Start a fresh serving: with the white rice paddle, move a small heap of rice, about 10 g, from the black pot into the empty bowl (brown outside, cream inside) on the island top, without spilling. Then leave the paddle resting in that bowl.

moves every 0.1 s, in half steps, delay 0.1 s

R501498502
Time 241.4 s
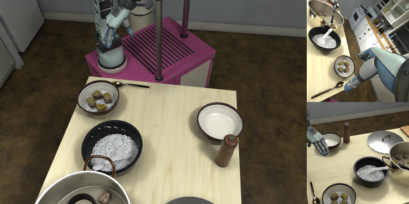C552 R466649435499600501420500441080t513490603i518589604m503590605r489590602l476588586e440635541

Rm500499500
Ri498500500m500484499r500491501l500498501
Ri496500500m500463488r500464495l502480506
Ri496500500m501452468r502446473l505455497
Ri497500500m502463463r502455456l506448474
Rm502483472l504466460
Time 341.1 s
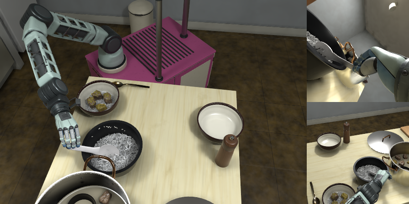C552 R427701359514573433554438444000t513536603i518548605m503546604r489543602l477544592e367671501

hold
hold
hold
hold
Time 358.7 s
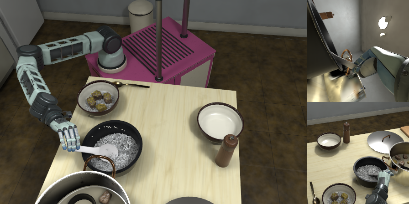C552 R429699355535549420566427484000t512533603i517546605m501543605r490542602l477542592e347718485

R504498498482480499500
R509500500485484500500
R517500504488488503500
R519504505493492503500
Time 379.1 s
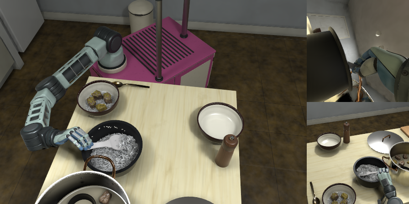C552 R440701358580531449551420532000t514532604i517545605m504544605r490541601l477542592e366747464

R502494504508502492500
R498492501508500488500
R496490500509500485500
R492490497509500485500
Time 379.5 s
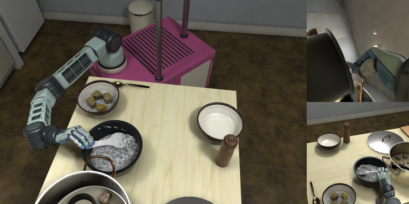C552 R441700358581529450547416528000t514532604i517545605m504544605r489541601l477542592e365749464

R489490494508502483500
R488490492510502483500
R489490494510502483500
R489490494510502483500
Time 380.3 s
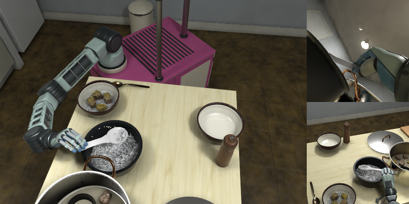C552 R436697355585517451527405514000t514533604i517545605m504544605r489541601l477542592e366755464

hold
hold
Rt501531483i499476486r501496498
hold
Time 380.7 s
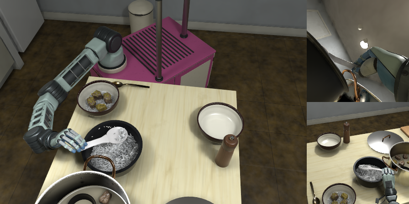C552 R436697355585517451527405514000t514532604i517545605m504544605r489541601l477542592e366756464

hold
hold
hold
hold
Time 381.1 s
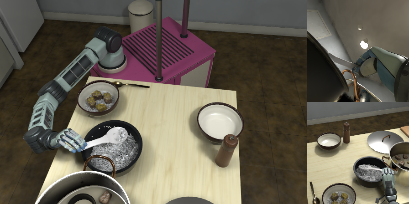C552 R436697355585517451527405514000t513533604i517545605m504544605r490542601l477542592e366756464

hold
hold
hold
hold
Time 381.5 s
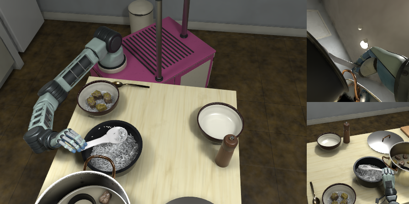C552 R436697355585517451527405514000t513533604i517545605m504544605r490542601l477542592e366756464

hold
hold
hold
hold
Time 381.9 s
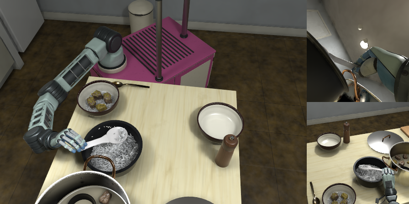C552 R436697355585517451527405514000t513533604i517545605m504544605r490542601l477542592e366756464

hold
hold
hold
hold
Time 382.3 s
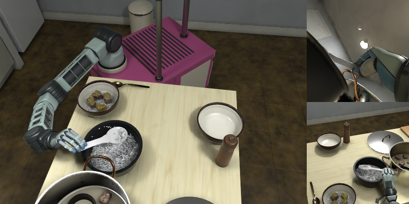C552 R436697355585517451527405514000t513533604i517545605m504544605r490542601l477542592e366756464

hold
hold
hold
hold
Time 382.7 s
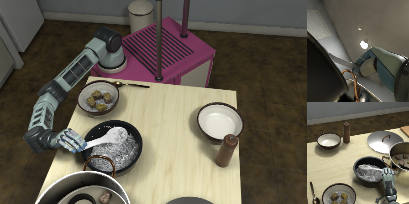C552 R436697355585517451527405514000t513533604i517545605m504544605r490542601l477542592e366756464

hold
hold
hold
hold
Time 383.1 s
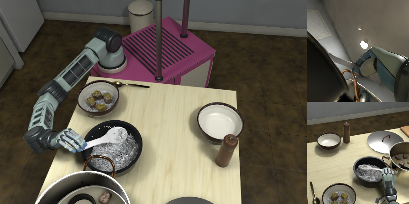C552 R436697355585517451527405514000t513533604i517545605m504544605r490542601l477542592e366756464

hold
hold
hold
hold
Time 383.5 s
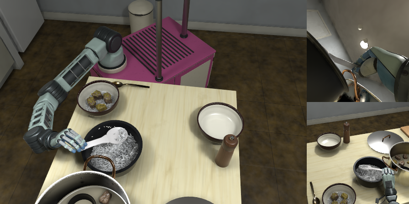C552 R436697355585517451527405514000t513533604i517545605m504544605r490542601l477542592e366756464

hold
hold
hold
hold
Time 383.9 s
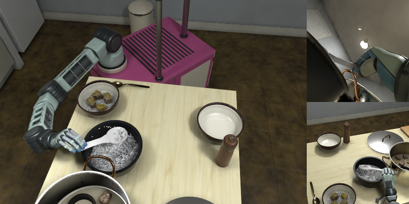C552 R436697355585517451527405514000t513533604i517545605m504544605r490542601l477542592e366756464

hold
hold
hold
hold
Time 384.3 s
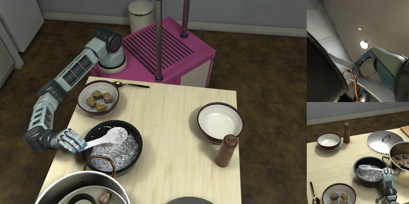C552 R436697355585517451527405514000t513533604i517545605m504544605r490542601l477542592e366756464

R502498504499504503500
R503498503497508508500
R504500505494510511500
R506500504494512511500
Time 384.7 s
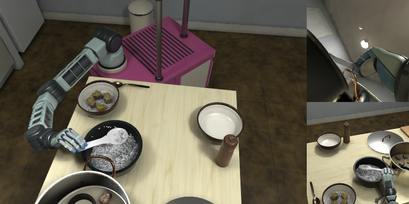C552 R436697355584518449529405514000t513533604i517545605m504544605r490542601l477542592e364755465

R507500506495514513500e483494512
R507500506495514513500
R507502506495514513500
R510502507496514515500
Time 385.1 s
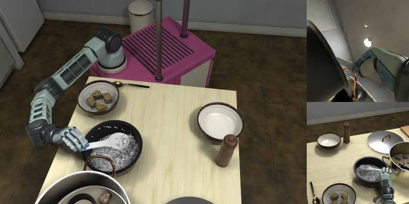C552 R437698355576524439540410515000t513533604i517545605m504544605r490542601l477542592e361753467

R512502508497516514500t500531483i499476485r501497499
R513502510499516513500
R516502511502514514500
R516500511502514514500
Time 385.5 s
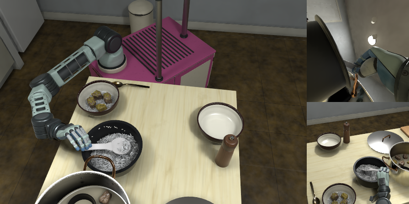C552 R439700356565531430552415511000t513532604i517545605m504544605r490542602l477542592e356748471

R517502510502514514500
R515502509503516512500t501531483r500495497
R513500505502516510500
R508500499502516505500
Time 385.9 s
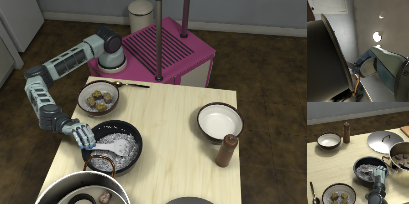C552 R442701358553538424561421503000t513532604i518545605m504544605r490543602l477542592e351736475

R508500494501516502500
R505498491500516500500
R503496492497512497500
R499496492493508494500
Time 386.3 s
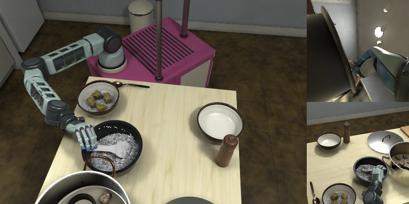C552 R443701356543540419563422494000t513532604i518545605m504544605r489543602l477542592e350727478

R497496493492502491500r502493497
R496494495490498487500
R495492498491496484500
R494490501494496485500
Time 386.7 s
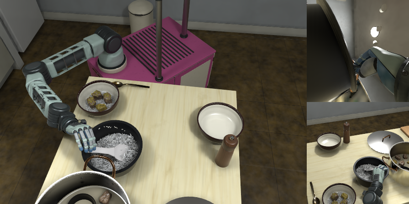C552 R442700354544533416557418497000t512532604i518544604m504544605r489544603l477542592e351735476

R491490500495496485500
R488492499496494482500
R488494499499492483500t503532482i498478487
R488492499501492482500
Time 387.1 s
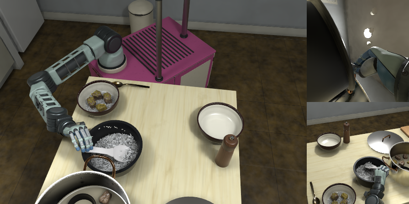C552 R440699354550524417547412502000t512532604i518544604m504544605r490543602l477542592e353749473

R487492499501490482500
R488492499499490483500
R490492498500492485500
R493494499500494489500
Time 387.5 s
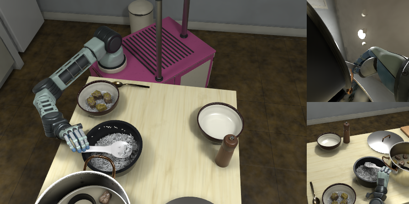C552 R438697353559518421535406504000t512532604i518544605m504544605r490543602l477542592e357759470

R496496502499498494500
hold
hold
hold
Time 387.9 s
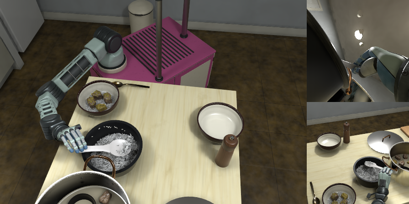C552 R437697353561515422530405505000t512532604i518544605m504544605r490543602l477542592e359762469

hold
hold
hold
hold
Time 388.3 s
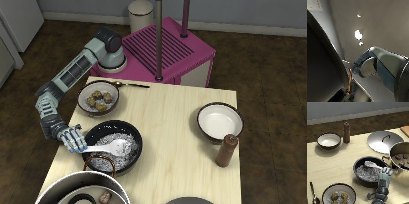C552 R437697353561515422530405505000t512532604i518544605m504544605r490543602l477542592e359763469

hold
hold
hold
hold
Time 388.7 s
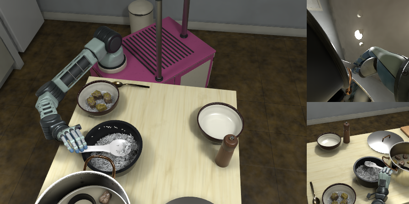C552 R437697353561515422530405505000t512532604i518544605m504544605r490543602l477542592e359763469

hold
hold
Rt504532482i498478487m500490495r501492496
hold
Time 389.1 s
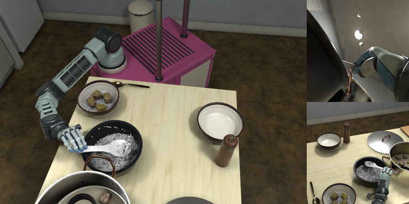C552 R437697353561515422530405505000t512532604i518544605m504544605r490543602l477542592e359762469

hold
hold
hold
hold
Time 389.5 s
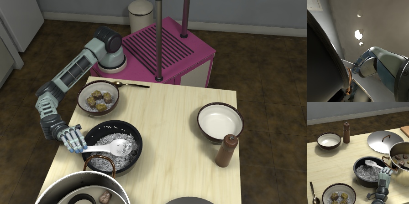C552 R437697353561515422530405505000t513532604i517545605m501543605r489542602l477542592e359762469

hold
hold
hold
hold
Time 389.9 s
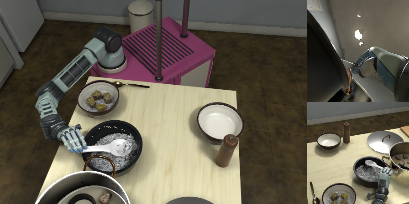C552 R437697353561515422530405505000t513532604i517545605m501543605r489542602l477542592e359762469

hold
hold
hold
hold
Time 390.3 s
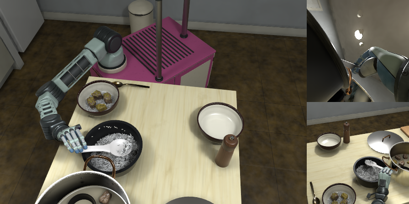C552 R437697353561515422530405505000t513532604i517545605m501543605r489542602l477542592e359762469

hold
hold
hold
hold
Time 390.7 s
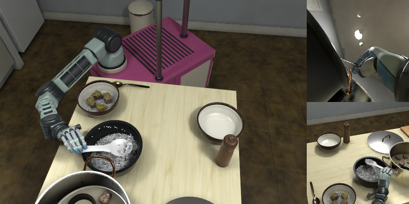C552 R437697353561515422530405505000t513532604i517545605m501543605r489541602l477542592e359762469

hold
Rt503532482m503490494
hold
hold
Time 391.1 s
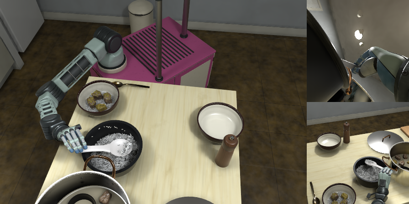C552 R437697353561515422530405505000t513532604i517545605m501543605r489541602l477542592e359762469

hold
hold
hold
hold
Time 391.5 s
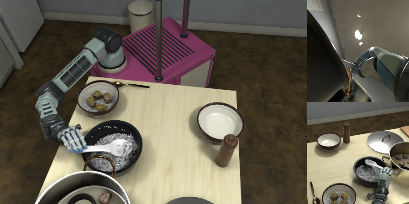C552 R437697353561515422530405505000t513532604i517545605m502543605r489541602l477542592e359762469

hold
hold
hold
R498488505500500496500
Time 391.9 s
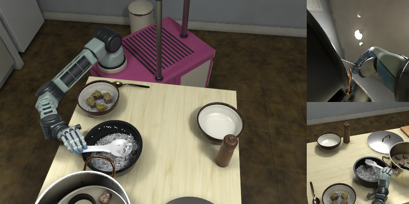C552 R437697353561515422530405505000t513532604i517545605m502543605r489541602l477542592e359762469

R497476508503502492500
R493468510504506489500
R492462512503508488500t502532482
R493460514503510488500
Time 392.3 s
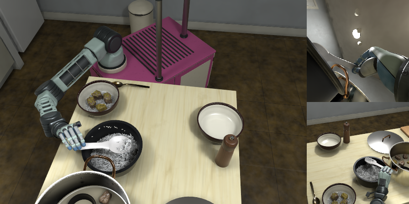C552 R436693354560513421525403502000t513532604i517545605m502543605r489541602l477542592e358761470

R495456519503512488500
R495452524504516489500
R498452525503518492500
R499452529502518495500
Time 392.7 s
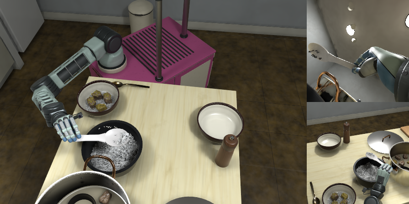C552 R434685357555511417517401498000t513532604i517545605m502543605r489541602l477542592e353754472

R499456527502518495500
R500462524502516495500
R502472519503512497500
R500482511
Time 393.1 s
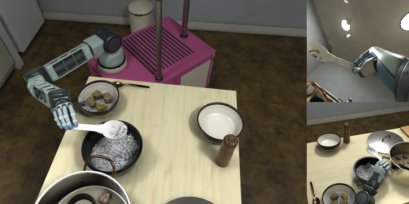C552 R433675362542511410512401494000t513532604i517545605m502543605r489541602l477542592e349741477

R500492504500502500500
hold
hold
hold
